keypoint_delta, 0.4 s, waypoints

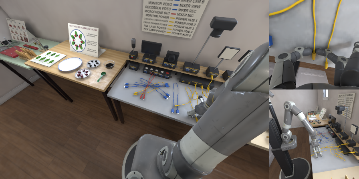R 470 696 275, 5 100 -1, 99 -5 -11, 12, tips 0 -19 158, 30 125 157, 0 17 160, -30 125 157. Base. Head 16 52. Camera 701, 0 79 62, 100 0 0

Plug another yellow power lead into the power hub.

R500502500509499499492500501t500504500i500500500m500495500r500500501 B499500500 E500500
